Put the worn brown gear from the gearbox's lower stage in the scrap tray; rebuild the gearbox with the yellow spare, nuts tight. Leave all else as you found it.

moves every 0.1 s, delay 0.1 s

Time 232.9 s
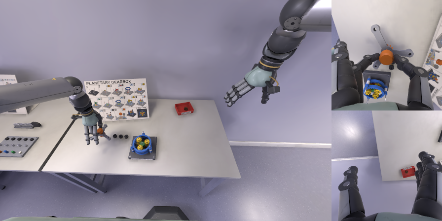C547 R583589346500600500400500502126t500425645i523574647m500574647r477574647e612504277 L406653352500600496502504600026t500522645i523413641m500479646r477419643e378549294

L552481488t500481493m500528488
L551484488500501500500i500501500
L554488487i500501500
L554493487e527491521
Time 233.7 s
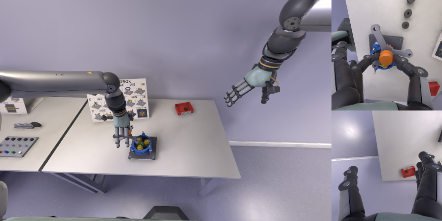C547 R583589345500600500400500502126t500425645i523574647m500574647r477574647e612504277 L452645341499600496503504600025t500521645i523417643m500479646r477422645e397543309

L531501492t500487495i500504502m500520492r500501500e522503512
L517503495t500491497i500504502m500516495
L505502497t500492497m500514495
L500500498t500489497m500517494
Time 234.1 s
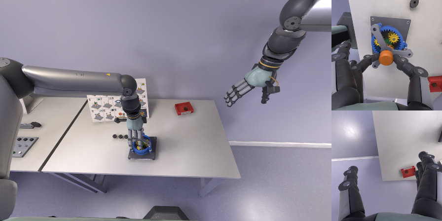C547 R583589345500600500400500502126t500425645i523574647m500574647r477574647e612504277 L464646339499600496503504600025t500522645i523421645m500479646r477423645e403544312

Lt500487495i500501500m500520492r500499500
Lt500485495m500523491
Lt500483493m500525489
Lt500481493m500528488
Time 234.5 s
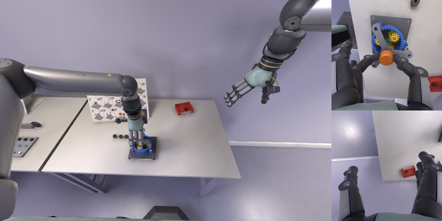C547 R583589345500600500400500502126t500425645i523574647m500574647r477574647e612504277 L464646339500600496503504600025t500522645i523423645m500479646r477422645e404544312

hold
Lt500482493
hold
L499499499
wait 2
L498500499500498500500
L497502499500494500500
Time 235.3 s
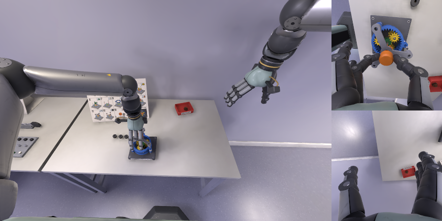C547 R583589345500600500400500502126t500425645i523574647m500574647r477574647e612504277 L464646339500600496503504600024t500521644i523423645m500479646r477422645e403544312

L497503499500494500500
L497504499500497500500
L498505499
L500505499
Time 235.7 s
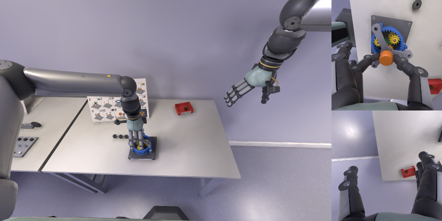C547 R583589345500600500400500502126t500425645i523574647m500574647r477574647e612504277 L463647339500600496497504600024t500521644i523423645m500479646r477422645e403545312

L500505499
L500505499
L500505499500499500500
L499505499500497500500
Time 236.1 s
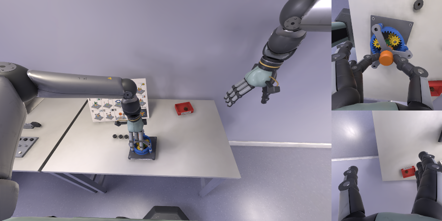C547 R583589345500600500400500502126t500425645i523574647m500574647r477574647e612504277 L463650339500600496496504600024t500521644i523423645m500479646r477422645e403547312

L499504498501495500500
L499504498501494500500
L499505498500494500500
L499505499500494500500
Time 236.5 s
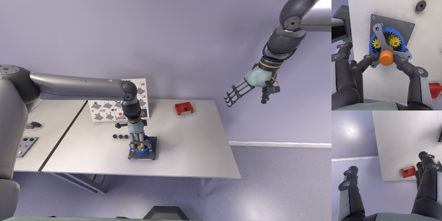C547 R583589345500600500400500502126t500425645i523574647m500574647r477574647e612504277 L463652339500600496489504599024t500521644i523423645m500479646r477422645e403549313

L499505499500496500500
L499505499
L499505498
L500505498
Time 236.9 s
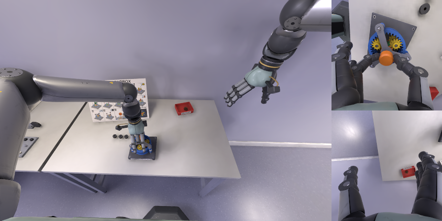C547 R583589345500600500400500502126t500425645i523574647m500574647r477574647e612504277 L463655339500600496484504599024t500521644i523423645m500479646r477422645e403551313

L500504499
L499504499
L499505499
L499504499
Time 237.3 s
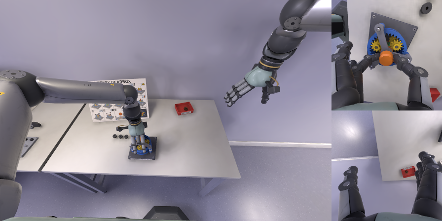C547 R583589345500600500400500502126t500425645i523574647m500574647r477574647e612504277 L463657339500600496484504599024t500521644i523423645m500479646r477422645e403552313

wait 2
Lt500485495m500524490
Lt500491497i500501500m500516494r500501500
Lt500495499m500508498
Lt500499500i500499500m500501500r500499500
Lt500500499i500499500m500501500r500499500
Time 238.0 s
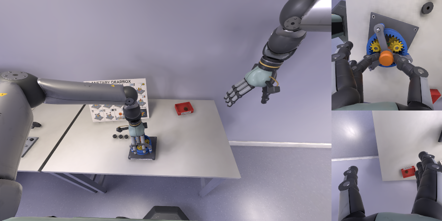C547 R583589345500600500400500502126t500425645i523574647m500574647r477574647e612504277 L463658339500600496484504599026t500522645i523423645m500478646r477423645e403552313

Lt500500499m500500499
Lt500501500m500500499
L500500499t500501500
Lt500505500i500499499m500496500r500499499
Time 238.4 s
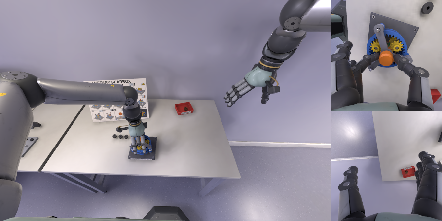C547 R583589345500600500400500502126t500425645i523574647m500574647r477574647e612504277 L463658339500600496484504599029t500523644i523422645m500477646r477422645e403553313

Lt500509500i500487493m500492500r500488493
Li500483491m500493501r500486492
Lt500505500i500484490r500486492
Li500487491m500499500r500488492
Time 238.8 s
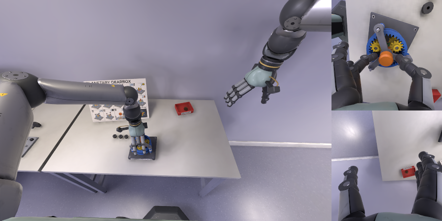C547 R583589345500600500400500502126t500425645i523574647m500574647r477574647e612504277 L463658339500600496484504599042t500531645i523409638m500470646r477411639e404553313

Li500492493r500489492
L499494499i500492493r500491493
L499485499i500496497
L496480502
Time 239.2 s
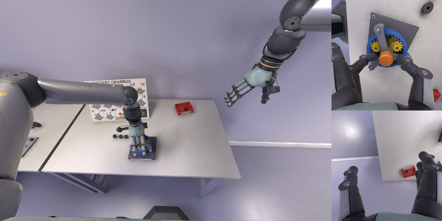C547 R583589345500600500400500502126t500425645i523574647m500574647r477574647e612504277 L463657339500600496484504599043t500531645i523402633m500470646r477399631e403551313

L490480505500502500500i500496496
L482485510501504500500i500497497
L474492516501505500500i500498498e490491494
L467500520501506500500
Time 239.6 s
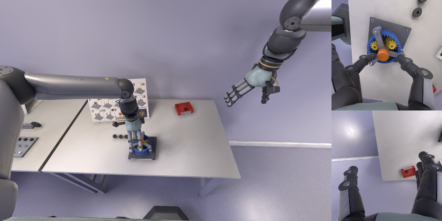C547 R583589345500600500400500502126t500425645i523574647m500574647r477574647e612504277 L457650342500600497488503599043t500532645i523398629m500470646r477398630e399547310

L462504524502507500500
L463513523501507500500
L467524521501506500500
L472532517502505500500
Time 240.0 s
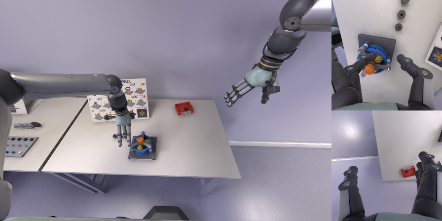C547 R583589345500600500400500502126t500425645i523574647m500574647r477574647e612504277 L442654353500600498498502600043t500532645i523398629m500470646r477398630e395549308

L476535514502504500500
L483530510501503500500
L491524505501502500500
L496515501
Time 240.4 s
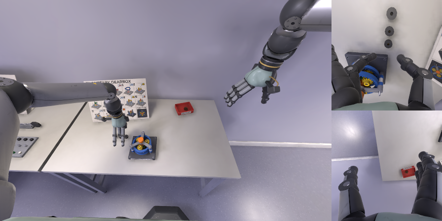C547 R583589345500600500400500502126t500425645i523574647m500574647r477574647e612504276 L433668358500600499504501600044t500532645i523398629m500470646r477398630e396556309

L499505499
hold
hold
hold
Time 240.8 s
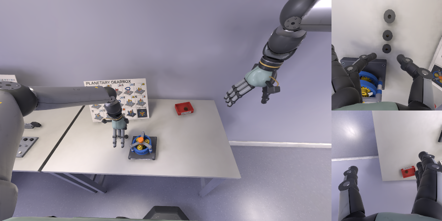C547 R583589345500600500400500502126t500425645i523574647m500574647r477574647e612504277 L433671359500600500504500600044t500532645i523398629m500470646r477398630e395557309

Lt500499500m500501500
Lt500496500m500504500
hold
Lt500496500m500504500
Lm500504500
Lt500491498i500504504m500513497r500502502
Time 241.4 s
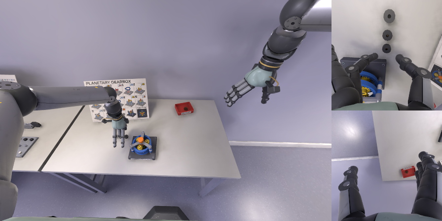C547 R583589345500600500400500502126t500425645i523574647m500574647r477574647e612504277 L433671359500600500504500600036t500528645i523398629m500474646r477398630e395557309

Lt500499500i500499500m500501500r500500499
Lt500494499i500502501m500508498r500501501
L500501499t500502501i500499499m500494502r500498498
L500506499i500498498
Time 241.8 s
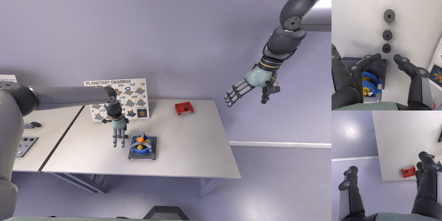C547 R583589345500600500400500502126t500425645i523574647m500574647r477574647e612504277 L433671359500600500504500600025t500524644i523400632m500481645r477400632e396557309

L500513499i500497498
L501520499i500496496e510509504
L501523498i500498498m500499500e511512505
L500519499
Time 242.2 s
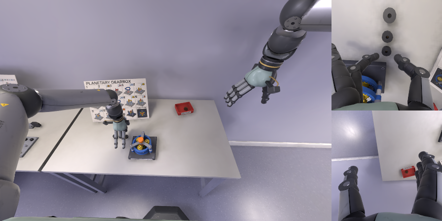C547 R583589345500600500400500502126t500425645i523574647m500574647r477574647e612504277 L433678359500600500504500600032t500525645i523398630m500476647r477399631e398561310

L500514498
hold
L499501498
hold
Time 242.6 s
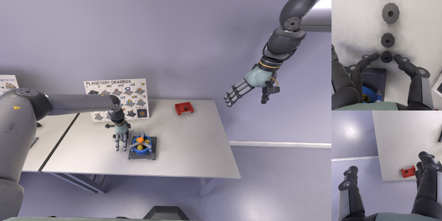C547 R583589345500600500400500502126t500425645i523574647m500574647r477574647e612504276 L433683359500600500504500600032t500525645i523398629m500475647r477399631e399564310

hold
Lt500499500m500502500r500498498
Lt500495500m500505500
hold
Lm500505500
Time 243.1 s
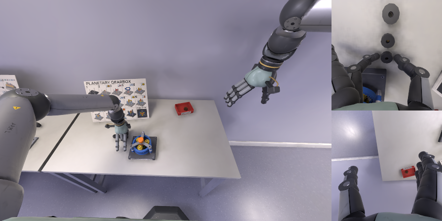C547 R583589345500600500400500502126t500425645i523574647m500574647r477574647e612504277 L433683359500600500504500600026t500523645i523398629m500479647r477399631e399564310

Lt500495500m500505500
Lt500495500m500505500
Lt500499500m500501500
Lt500497499i500501501m500506498r500499499
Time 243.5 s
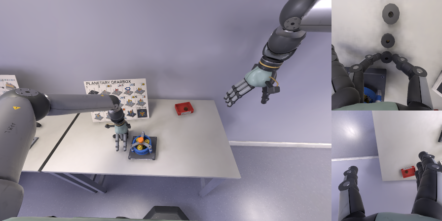C547 R583589345500600500400500502126t500425645i523574647m500574647r477574647e612504277 L433683359500600500504500600021t500520645i523398629m500481647r477400631e399564310

Lt500494497i500506505m500511495r500502501
Lt500492497m500514495r500505504
Li500506505r500507505
Lt500492497i500506505r500505504
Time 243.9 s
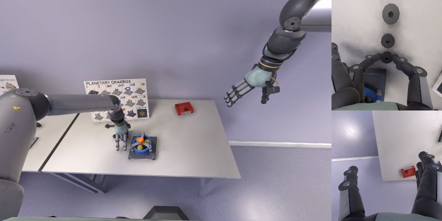C547 R583589345500600500400500502126t500425645i523574647m500574647r477574647e612504277 L433683359500600500504500600019t500520645i523403634m500483646r477407637e399564310

Li500506505r500503502
Li500507505r500501500
L500497499
L500487499m500513495r500503502
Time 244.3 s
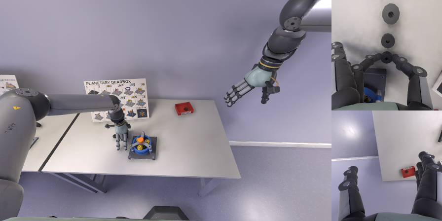C547 R583589345500600500400500502126t500425645i523574647m500574647r477574647e612504277 L433683359500600500504500600019t500519644i523410639m500482646r477411640e399564310

L500475499i500504502r500506504
L503463499500496500500i500504502
L506458498500491500500i500505503r500503501
L508467497500486500500i500505503
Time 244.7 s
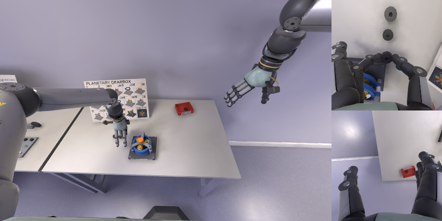C547 R583589345500600500400500502126t500425645i523574647m500574647r477574647e612504277 L434669359500600500498500600019t500519644i523415642m500482646r477417643e396556309

L510478497500483500500
L510486497499482500500i500502501r500503501
L511487498499481500500r500505502
L511488498500482500500
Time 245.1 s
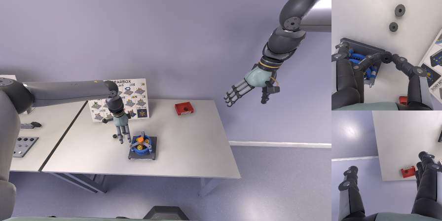C547 R583589345500600500400500502126t500425645i523574647m500574647r477574647e612504277 L439661358500600500471500596019t500519644i523418644m500483646r477419643e395554309

L510487497500483500500i500501500r500504502
L510486497500482500500e505496503
L511486497500481500500e506494504
L511487497500482500500i500503501
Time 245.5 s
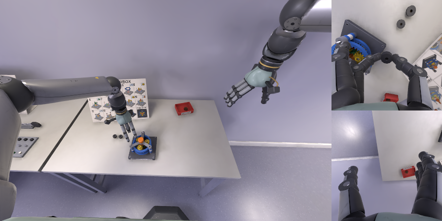C547 R583590345500600500400500502126t500425645i523574647m500574647r477574647e612504277 L443656357500600500446500584019t500519644i523419644m500483646r477422645e396553309

L511488497500482500500
L511488497500482500500
L510488497500482500500e507494503
L510491497500482500500e511490505
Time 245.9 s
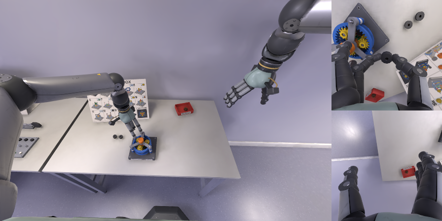C547 R583589345500600500400500502126t500425645i523574647m500574647r477574647e612504276 L448650357500600500425500566019t500519644i523422645m500483646r477422645e398550310

L510493497499482500500
L511495498500481500500
L510500497500482500500e508499504
L510499498500482500500e511495505
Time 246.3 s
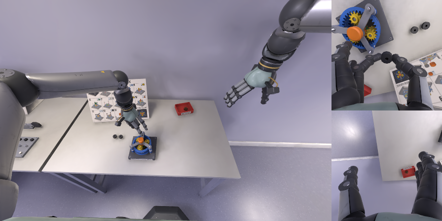C547 R583589345500600500400500502126t500425645i523574647m500574647r477574647e612504277 L453649356500600500410500543019t500519644i523422645m500483646r477422645e401549312

L510498497500482500500e508499504
L510499497500482500500e508502504
L510500497500482500500e508504504
L510499498500482500500e508500504
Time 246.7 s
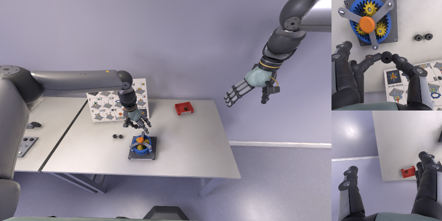C547 R583589345500600500400500502126t500425645i523574647m500574647r477574647e612504277 L457649355500600500401500517019t500519644i523422645m500483646r477422645e404549313

L510499497500482500500e509497504
L510499497501482500500e510498504
L510499497501482500500e510501504
L509499497500484500500
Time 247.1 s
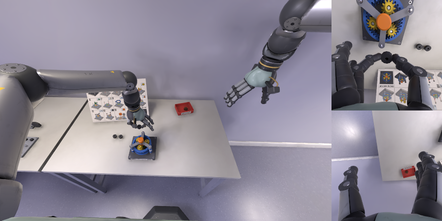C547 R583589345500600500400500502126t500425645i523574647m500574647r477574647e612504277 L462649354500600500401500489019t500519644i523422645m500483646r477422645e407548314

L508501498500486500500
L505507498500490500500
L502513498500494499500
L501510498
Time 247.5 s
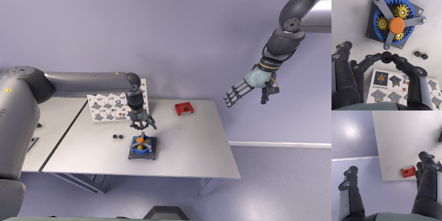C547 R583590345500600500400500502126t500425645i523574647m500574647r477574647e612504277 L464653354500600500404500473019t500519644i523422645m500483646r477422645e409552315

hold
hold
hold
L499500498
L499501497
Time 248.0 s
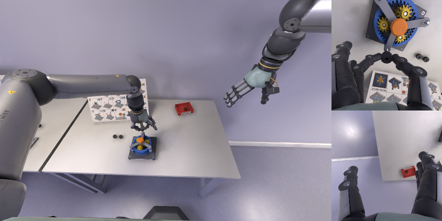C547 R583590345500600500400500502126t500425645i523574647m500574647r477574647e612504277 L464654354500600500404500473019t500519644i523422645m500483646r477422645e409552315

L498503497
L499504498
L499505498
L500505499
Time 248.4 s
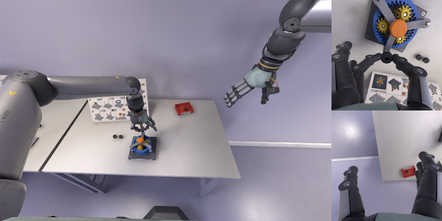C547 R583590345500600500400500502126t500425645i523574647m500574647r477574647e612504277 L464656353500600500404500473019t500519644i523422645m500483646r477422645e409553315

L499505499
L499504499
L499504499
hold
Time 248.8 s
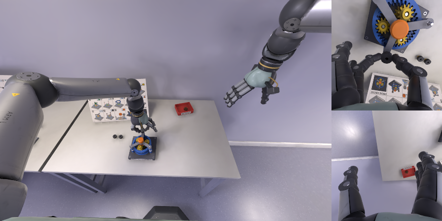C547 R583590345500600500400500502126t500425645i523574647m500574647r477574647e612504277 L464658353500600500404500473019t500519644i523422645m500482646r477423645e409555315

L499501498
hold
hold
Lt500494498m500509497
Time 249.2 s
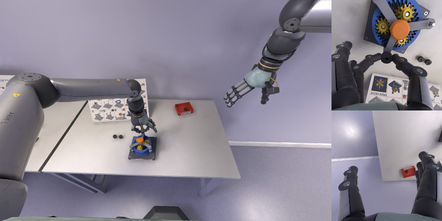C547 R583590345500600500400500502126t500425645i523574647m500574647r477574647e612504277 L464658353500600500404500473019t500519644i523422645m500482646r477423645e409555315

Lt500498499m500503499
Lt500501500m500499500
hold
Lt500501500
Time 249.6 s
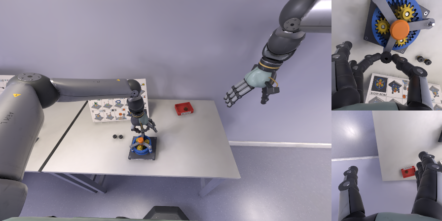C547 R583590345500600500400500502126t500425645i523574647m500574647r477574647e612504277 L464658353500600500404500473023t500520644i523422645m500480647r477423645e409555315

Lt500502500m500500499
Lt500504500m500498500
Lt500503500
Lm500498500
Li500494497r500494497
L499499499t500501500i500487493r500486492
L497499499i500486492r500484490
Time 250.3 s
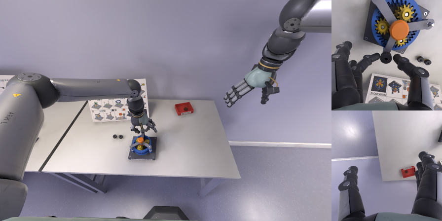C547 R583590345500600500400500502126t500425645i523574647m500574647r477574647e612504277 L464658353500600500404500473028t500523644i523420644m500478647r477420644e409555315

L495499495i500487492r500487492
L492499485i500488492r500490493
L494499478i500491493r500493495
L513500489r500494496
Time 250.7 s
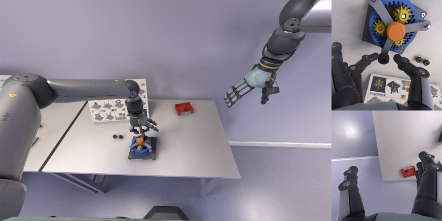C547 R583590345500600500400500502126t500425645i523574647m500574647r477574647e612504276 L462658349500600500404500473032t500524645i523403634m500474647r477404634e404555313

Re497500503 L528500504i500498498r500495497e530501512
L514499514i500498498
L492499519i500495496r500499499
L490499524r500498498
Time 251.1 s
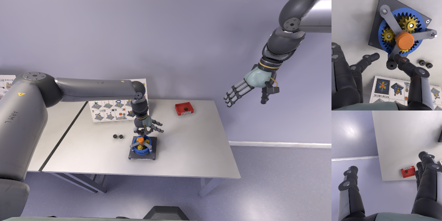C547 R583590346500600500400500502126t500425645i523574647m500574647r477574647e611504277 L466658353500600499404500473031t500526645i523402634m500477647r477400631e410555316

L495499526i500497498
L483499510t500497500i500497497
L471500493
L487499483t500499500
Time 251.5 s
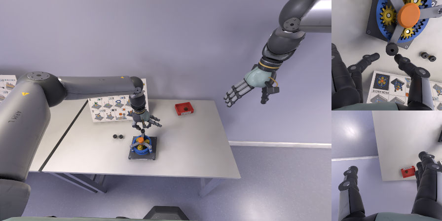C547 R583590345500600500400500502126t500425645i523574647m500574647r477574647e612504276 L461658358500600499404500473030t500525645i523399631m500477647r477400631e408555314

L509498479
L509499473
L503500471499500501500m500505499e494499498
L515500487m500506499e512500506
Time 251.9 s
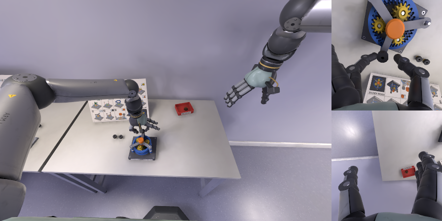C547 R583589345500600500400500502126t500425645i523574647m500574647r477574647e612504276 L462658349500600500404500473034t500524645i523398629m500472647r477400631e405555313

L527499505e529502511
L511499515m500501500
L490501519
L490500524
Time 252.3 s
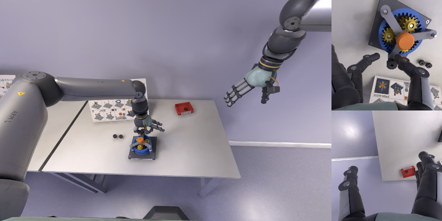C547 R583589346500600500400500502126t500425645i523574647m500574647r477574647e611504277 L467658352499600499404499473030t500525645i523398629m500477647r477400631e411555316

L497499524
L484499509
L471499493
L488499483
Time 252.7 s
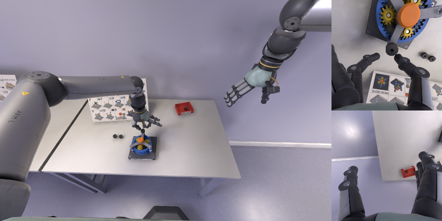C547 R583589345500600500400500502126t500425645i523574647m500574647r477574647e611504276 L460658357500600499404500473030t500525645i523398629m500477647r477399631e408554315

L509499479
L509500473e498499499
L502500471
L515499486m500506499
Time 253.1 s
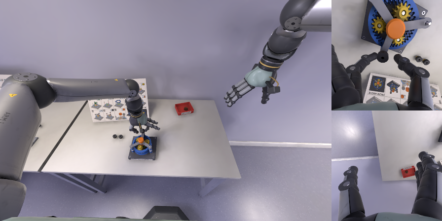C547 R583589345500600500400500502126t500425645i523574647m500574647r477574647e612504276 L462658349500600500404500472035t500525645i523398629m500472648r477399631e405554313

L528499504m500504499
L511500515
L490501519m500500499
L491500523m500499500
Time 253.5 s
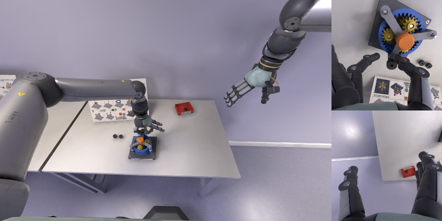C547 R583589346500600500400500502126t500425645i523574647m500574647r477574647e611504277 L467658352499600499404499472030t500525645i523398629m500478647r477399631e411555316

L498499524m500499500
L484499509
L471499493e477495492
L486499483
